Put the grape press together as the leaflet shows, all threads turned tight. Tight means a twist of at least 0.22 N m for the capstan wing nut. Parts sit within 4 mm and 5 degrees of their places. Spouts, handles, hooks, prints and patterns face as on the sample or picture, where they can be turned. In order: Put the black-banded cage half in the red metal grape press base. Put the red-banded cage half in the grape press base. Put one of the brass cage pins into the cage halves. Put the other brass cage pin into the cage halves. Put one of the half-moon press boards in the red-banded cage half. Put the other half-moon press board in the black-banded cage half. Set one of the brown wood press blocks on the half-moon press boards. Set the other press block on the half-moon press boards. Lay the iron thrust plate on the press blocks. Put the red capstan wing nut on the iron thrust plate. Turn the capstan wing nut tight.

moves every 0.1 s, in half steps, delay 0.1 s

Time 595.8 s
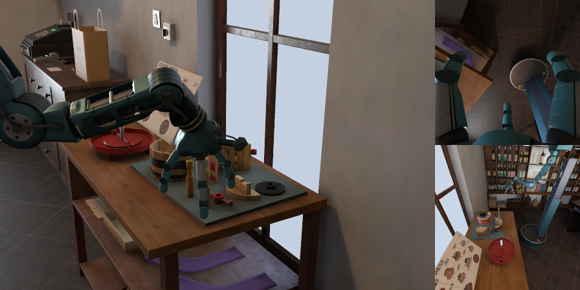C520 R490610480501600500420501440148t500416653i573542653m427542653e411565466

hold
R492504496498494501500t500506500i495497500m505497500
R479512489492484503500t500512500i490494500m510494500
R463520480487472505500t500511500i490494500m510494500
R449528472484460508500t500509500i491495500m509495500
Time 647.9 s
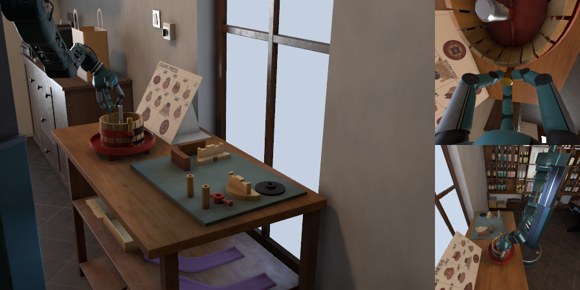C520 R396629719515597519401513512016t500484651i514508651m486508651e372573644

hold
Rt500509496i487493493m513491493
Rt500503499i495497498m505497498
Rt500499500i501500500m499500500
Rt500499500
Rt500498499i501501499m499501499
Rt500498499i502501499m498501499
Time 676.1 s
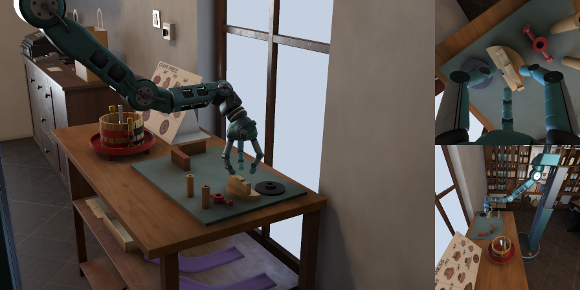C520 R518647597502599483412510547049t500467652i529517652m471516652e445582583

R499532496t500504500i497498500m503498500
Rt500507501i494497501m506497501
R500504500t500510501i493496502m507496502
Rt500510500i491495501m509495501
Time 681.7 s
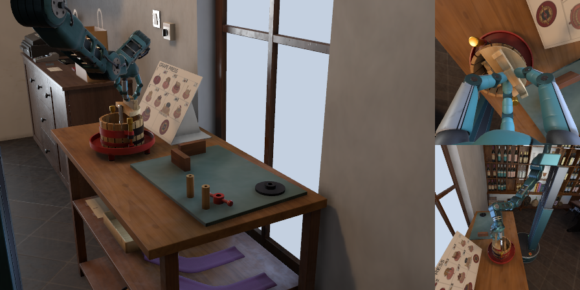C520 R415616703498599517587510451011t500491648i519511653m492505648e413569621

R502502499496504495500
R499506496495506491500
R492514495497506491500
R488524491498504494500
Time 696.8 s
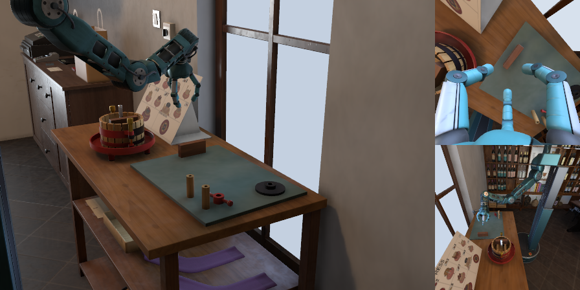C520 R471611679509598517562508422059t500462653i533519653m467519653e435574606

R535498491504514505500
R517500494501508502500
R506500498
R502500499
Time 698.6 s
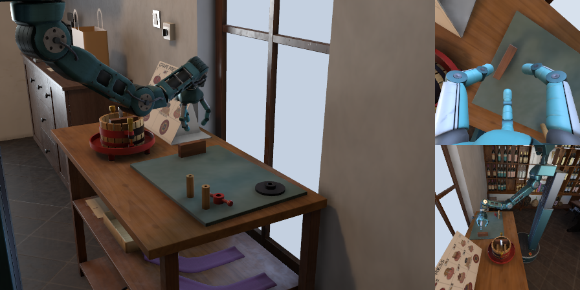C520 R477634677507598518553511416059t500462653i533519653m467519653e439592604

R500542500e500544500
R500542500e500544500
R500536500e500542500
R500526500e500536500
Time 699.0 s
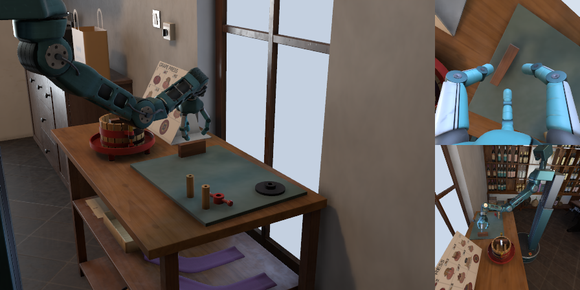C520 R477643677507598518553511416059t500462653i533519653m467519653e439601604

R500512500
hold
hold
hold
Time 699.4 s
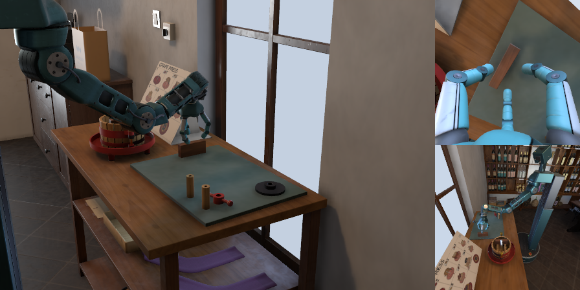C520 R477645677507598518553511416059t500462653i533519653m467519653e439606605

hold
R501522504
R501542508501498502500t500501500i499499500m501499500
R501548508t500505498i494496498m506496498
R503540508t500502500i498499500m502499500
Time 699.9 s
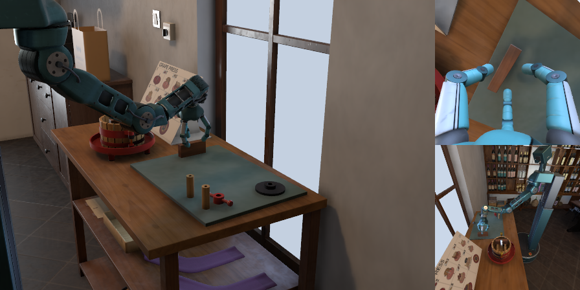C520 R477651678506598518554512417058t500463653i533519653m468519653e439606605

R501524504
hold
hold
Rt500503500i497498500m503498500
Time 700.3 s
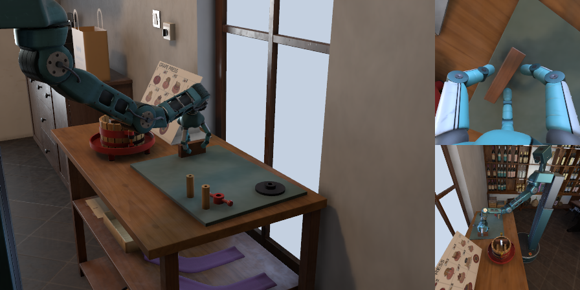C520 R478655679506598518554512417054t500464653i531518653m469518653e439606605

Rt500509500i492496500m508495500
Rt500513500i489494500m511494500
Rt500503499i497498499m503498499
Rt500508497i489494496m511494496
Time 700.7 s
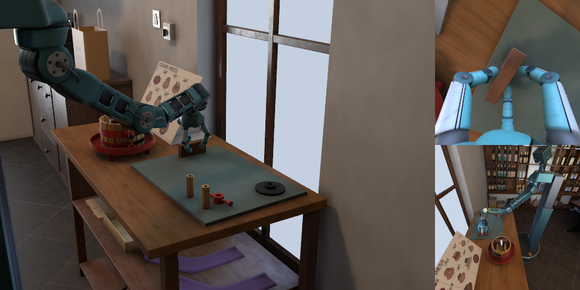C520 R478655679506598518554512417036t500474653i523513653m477513653e439606605

Rt500514494i483490491m518490491
Rt500518493i479488489m522487489
Rt500518493i484491492m517490491
hold
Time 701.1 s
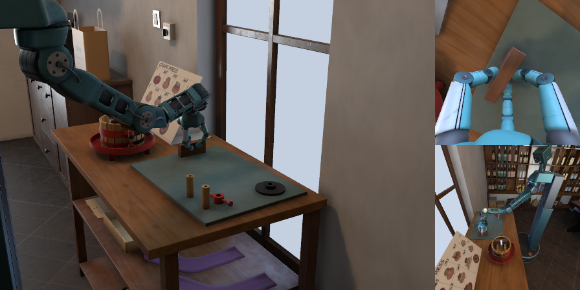C520 R478655679506598518554512417022t500472653i513508648m487507649e439606605

hold
R500480500
R496458501
R472442510499502498500
R445438518
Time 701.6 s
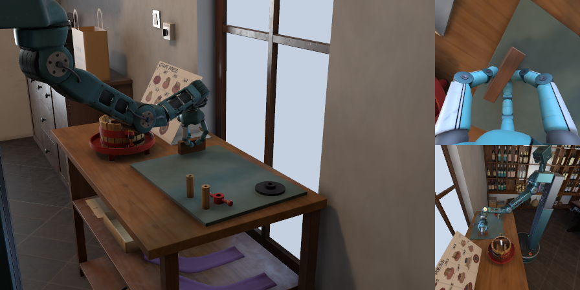C520 R477649679506598518554512417021t500472653i513507648m488507649e438606606

R428436524497500497500
R420436527
R420434527497502499500
R424434526
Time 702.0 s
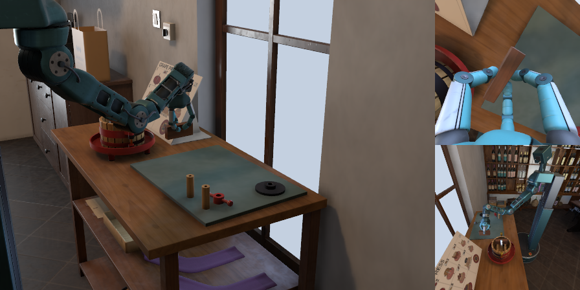C520 R463637684508598517554510416021t500472653i513507648m488507649e432607609

R426428525498502501500
R426428525496500501500
R424428526496500501500
R424432526496500501500
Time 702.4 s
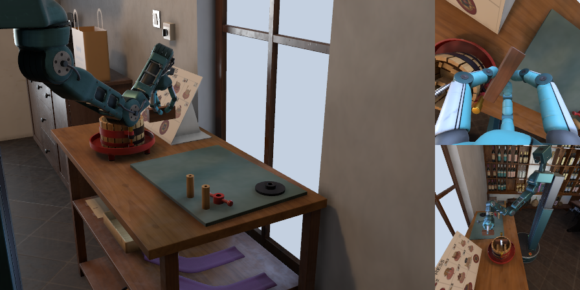C520 R447622689509598515553508415021t500472653i513507648m488507649e426603617

R421438529496502501500
R416446531496502500500
R407464532
R404482533497500497500
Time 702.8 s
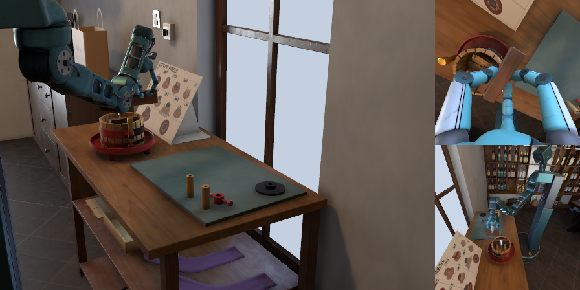C520 R429609695509599512552506415021t500472653i513507648m488507649e417595626

R404506535496502495500
R410524533498502494500
R436546523495500493500
R467560510493500494500
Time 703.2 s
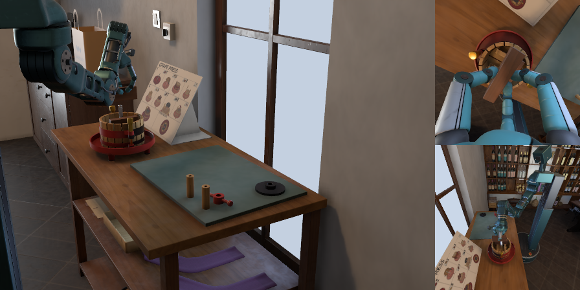C520 R409609702512599509551502414021t500472653i513507648m488507649e404592630

R490552502494500496500
R498532501
R500514500
R500506500500500500500
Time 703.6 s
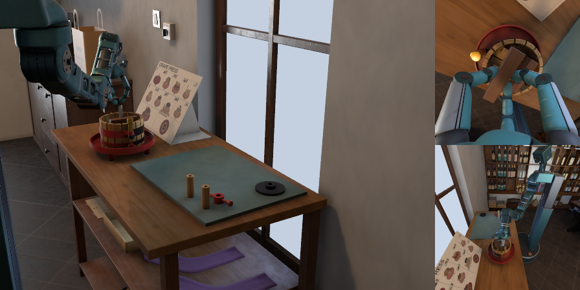C520 R404620704515599505551496414021t500472653i513507648m488507649e400596629

hold
hold
hold
hold
R504514494
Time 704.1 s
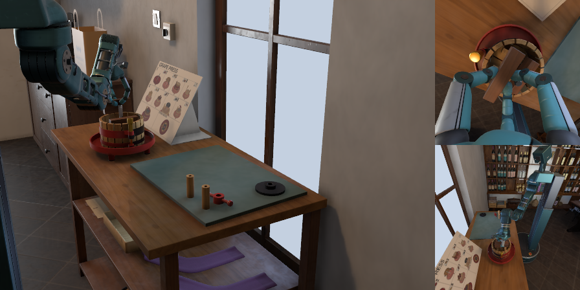C520 R405620704515599505551496414021t500472653i513507648m488507649e400596629

R505530492498498501500
R504542494496498500500
R502544499
R498538501497500497500
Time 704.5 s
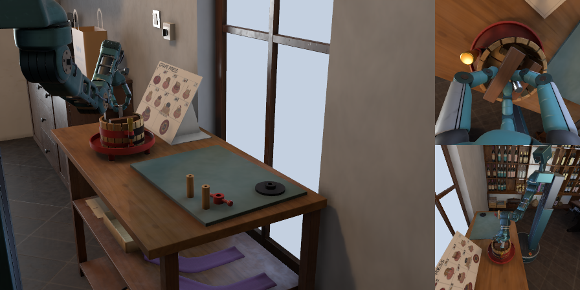C520 R405628703516599503552494415021t500472653i513507648m488507649e400599627

R498528501
R498516501
R498506501503500501500
R499500503506500504500
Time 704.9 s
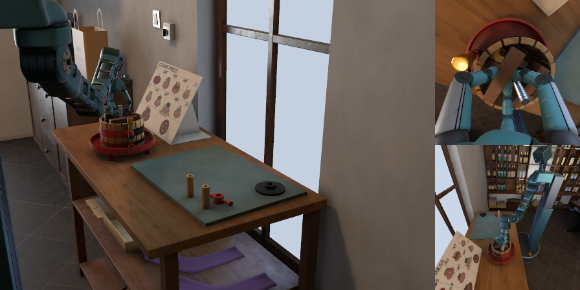C520 R405633703517599502552493415021t500472653i513507648m488507649e399600626

R501500502511500507500
R503504497514500508500
R504508492514500508500
R505506492511500507500
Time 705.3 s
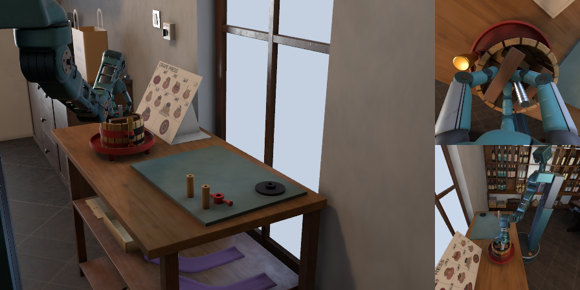C520 R405634703511599511552504415021t500472653i513507648m488507649e401606622

R504506492508502505500
Ri489493493m511493493
hold
hold
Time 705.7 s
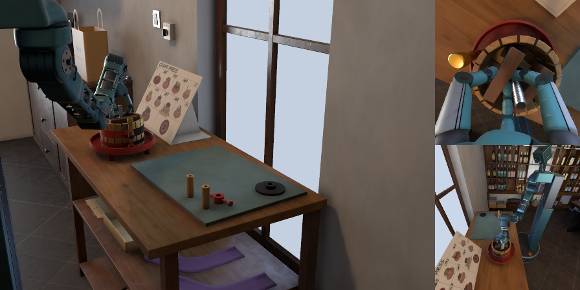C520 R406634702509599515551508414021t500472653i512507648m488507649e402609620

Rt500511496i495496497m506496497
Rt500501500i499500500m501500500
Rt500499500i501501500m499501500
R500500500t500499500i502501500m498501500
Rt500499499i502501500m498501500
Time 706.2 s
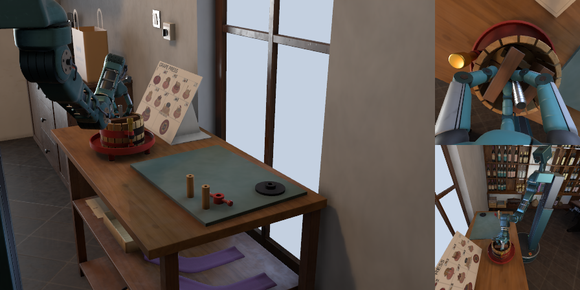C520 R406634702509599515551508414025t500469653i514508648m486508649e402608620

Rt500498499i503502500m497502500
Rt500497499i504502500m496502500
hold
Rt500500501
Rt500502500i505503502m495503502
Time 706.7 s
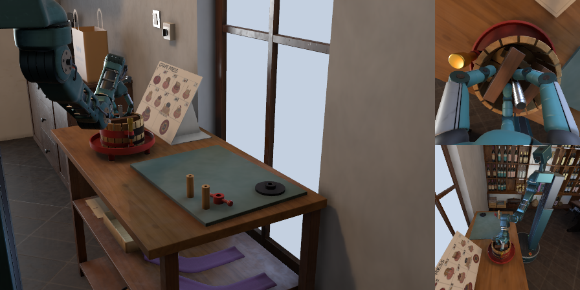C520 R406634702509599515551508414032t500466653i518510649m483510649e402608620

Rt500503500i506504503m493504503
Ri507504503m493504503
hold
R499500503m497502501
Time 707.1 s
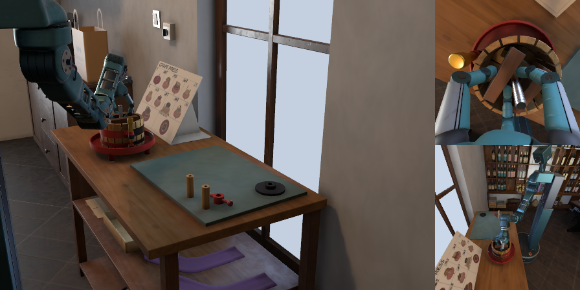C520 R406634702509599515551508414040t500469653i524514651m476514652e402608620

Ri502501501
hold
hold
R500474500
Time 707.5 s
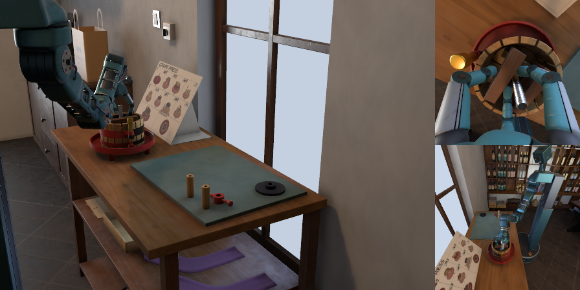C520 R405635703509599515551508414044t500469653i526515652m474515652e402608620

R500444500
R500420500
R504412494
R527426480499508503500
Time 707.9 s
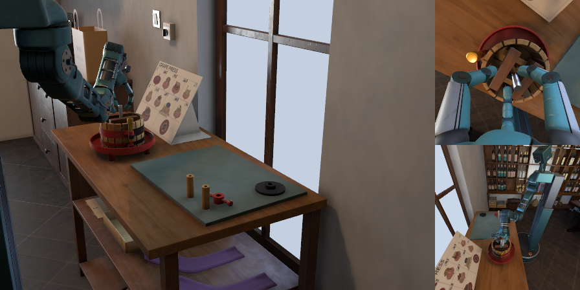C520 R405622703509598515551508414044t500469653i526515653m474515653e402604624

R554452461498518505500t500498500i502501500m498501500
R576476446498524505500t500495500i505503500m495503500
R586490439498526505500t500496500
R587498436498528505500
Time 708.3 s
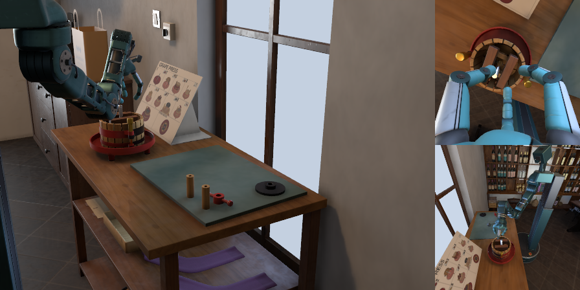C520 R420612692507599512536509407052t500465653i530517653m470517653e411603623

R587502436498528505500
R587508436498528505500
R588510438498526505500
R588514438497526503500
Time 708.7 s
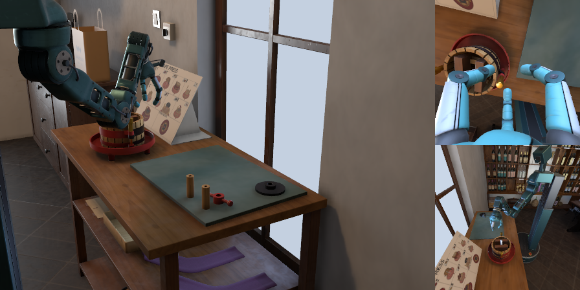C520 R440614678506599510516509402054t500465653i531518653m469518653e421608615

R585518437497528503500
R585524437497528503500
R584526439497526503500
R584530439499526503500
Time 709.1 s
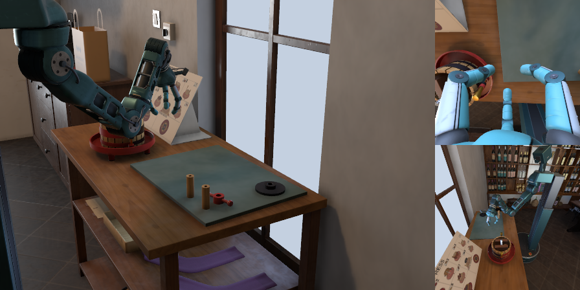C520 R458618664504600507495507400054t500465653i531518653m469518653e430611607

R582534440499526503500
R582536440498526501500
R582538440498526501500
R580538441499526503500
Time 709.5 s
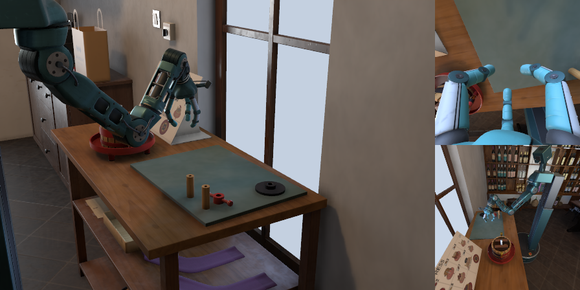C520 R474625653504600506478507403054t500465653i531518653m469518653e434614599

R580540441501526502500
R581538442500526500500
R580538441498526501500
R580538441498526501500
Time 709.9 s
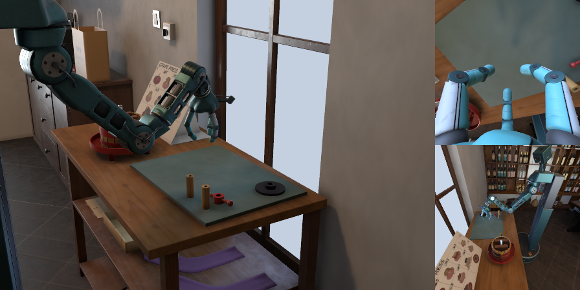C520 R492634640503600505459506409054t500465653i531518653m469518653e440616590

R582538440498526501500
R584536439498526501500
R582532440498528501500
R582530440498528501500
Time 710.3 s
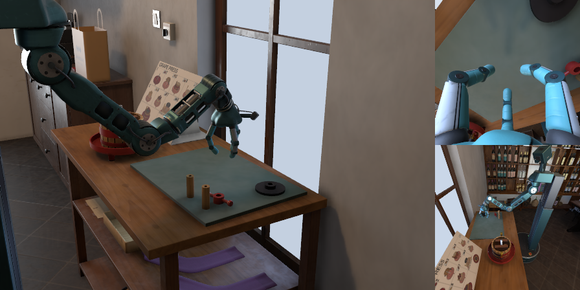C520 R510642626502600503441503419054t500465653i531518653m469518653e446615584

R584530439498528501500
R584528439498528501500
R584526439498528501500
R577522444498526501500
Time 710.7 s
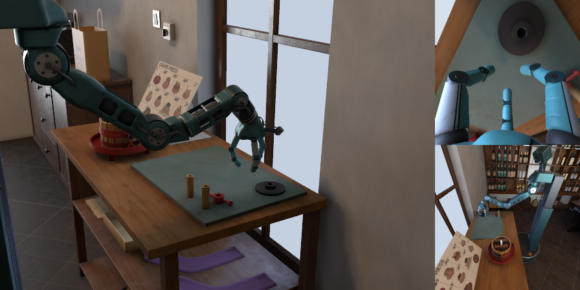C520 R531649611500600501424501435054t500465653i531518653m469518653e457606578

R567518452498522501500
R547512466499516498500
R529506481499510498500
R514502491
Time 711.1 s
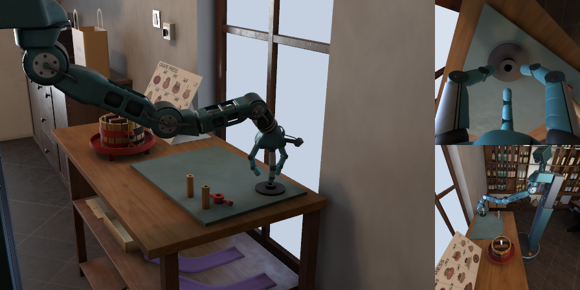C520 R541652604499600500416500445054t500465653i531518653m469518653e463599575

R504498499499502498500
R500500500
hold
hold
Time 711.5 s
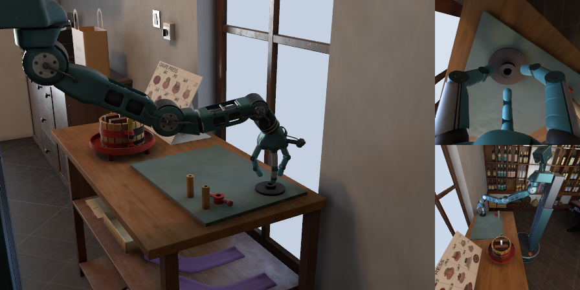C520 R542652603500600500416500446054t500465653i531518653m469518653e464597575

R498516501
R498532501t500502500i497499500m503499500
R498538501t500506498i493496498m507496498
R500532500t500502500i498499500m502499500
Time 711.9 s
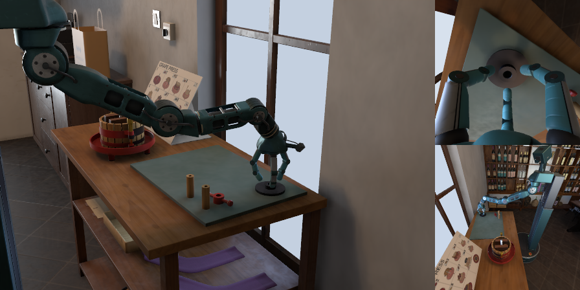C520 R542657603500600500416500446052t500466653i530517653m470517652e464597575

R500518500
hold
hold
Rt500503500i498499500m501499500
Rt500505500i493496500m506496500
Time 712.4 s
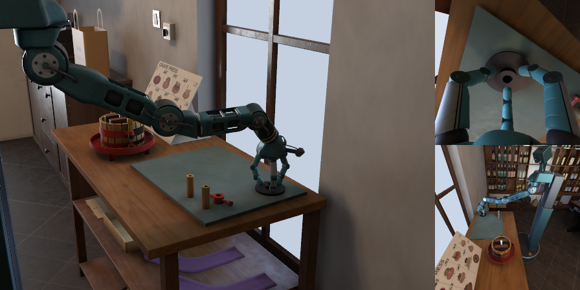C520 R542660603500600500416500446047t500468653i528516652m473516652e464597575

Rt500505500i492495500m508495500
Rt500505500i496498500m504498500
Rt500505500i496498500m504498500
Rt500504498i494497498m505497498
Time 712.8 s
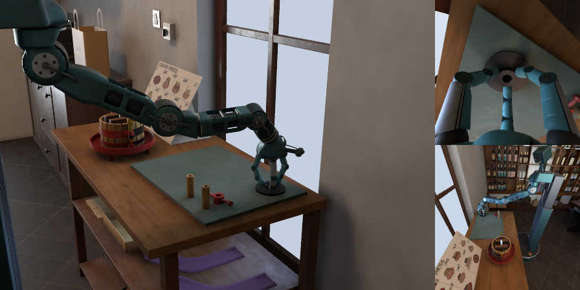C520 R542660603500600500416500446035t500473653i522513652m478513652e464597575

Rt500513494i482490491m518490491
R500504500t500522489i472484483m528484483
Rt500524488i470483480m530483480
hold
R500498500t500521490i474485484m527485484
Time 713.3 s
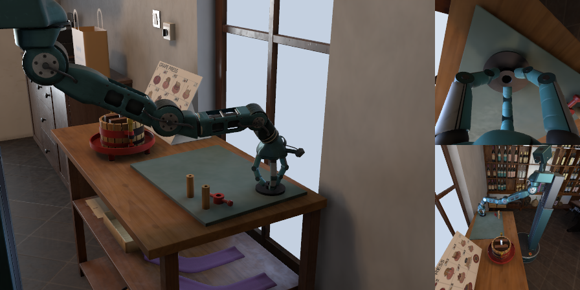C520 R542660603500600500416500446030t500476651i519511651m480512651e464597575

R498480501t500516493i480489489m521488489
R493460505
R472446523501492497500t500519491i477487486m524486486
R443446542500482500500t500521490i474485484m527484484
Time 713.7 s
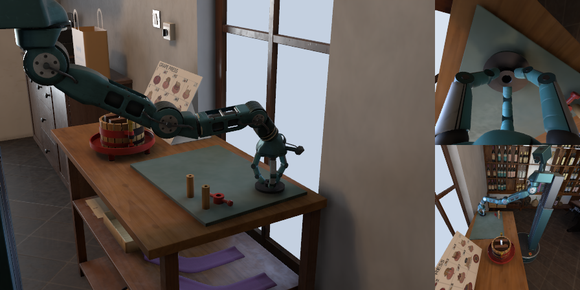C520 R541655604500600500416500446030t500475652i519511651m479512652e461601576

R424456554498476501500t500523488i471484481m530483481
R418462560500476500500
R416468561500474500500
R418466560500474500500
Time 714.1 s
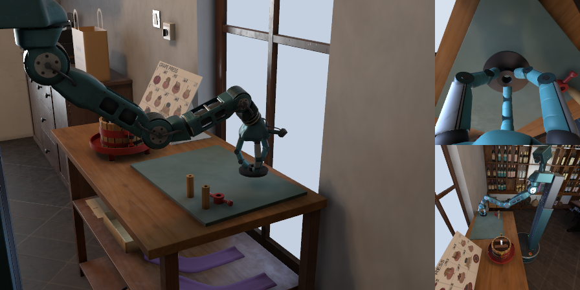C520 R524647616501600500427500432030t500476651i519511651m480512651e452611580

R416464561501474502500
R416462561501474502500
R418462560501474502500
R418462562501474502500
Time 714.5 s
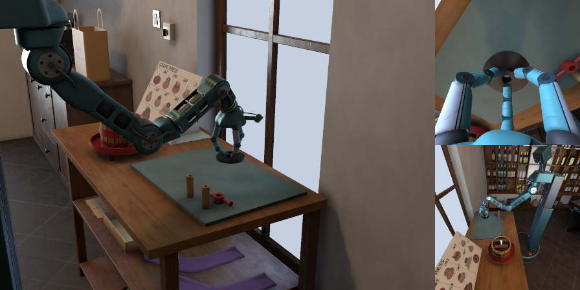C520 R509641627501600500439500421030t500476651i519511651m480512651e446614584

R420462559501474502500
R420460559500474500500
R420460559500476500500
R417460558501476502500
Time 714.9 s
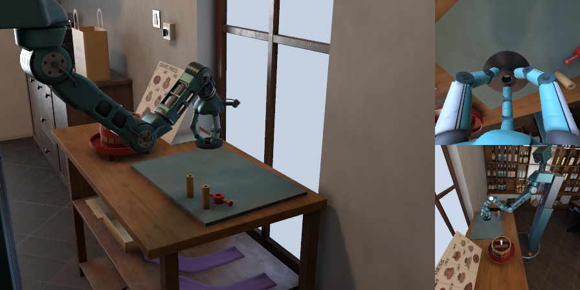C520 R489632641501600500458500409030t500476651i519511651m480512651e439615593

R417460558501474502500
R419462558501474502500
R419462558501474502500
R419464558501474502500
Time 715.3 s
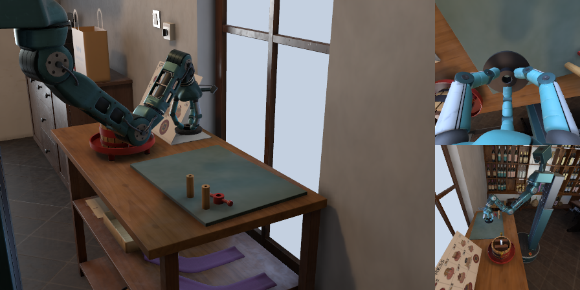C520 R471624654500600500476500403030t500476651i519511651m480512651e434612602

R417466558501476502500
R417468558500476500500
R416470561502474499500
R416472561503474501500
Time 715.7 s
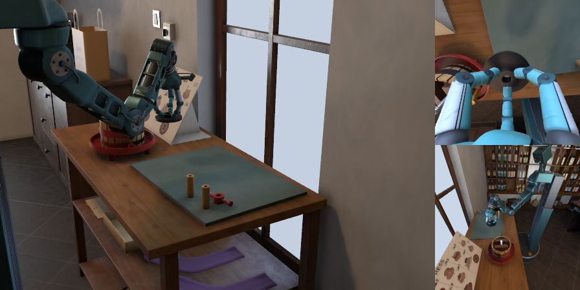C520 R453618667500600500495500400030t500476651i519511651m480512651e427608612

R415476559501474502500
R415478559500474500500
R416480561500476500500
R416482561500476500500
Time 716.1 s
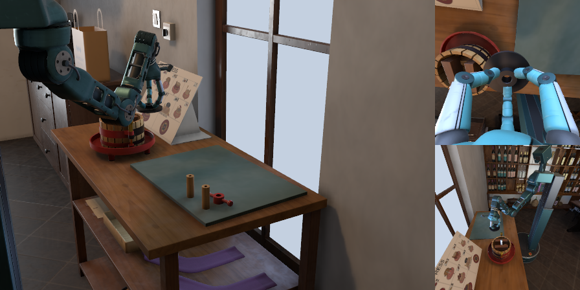C520 R434614680500600500515500401030t500476651i519511651m480512651e418602621

R414484561502474499500
R415488559502474499500
R424492554500478500500
R436498545500482500500
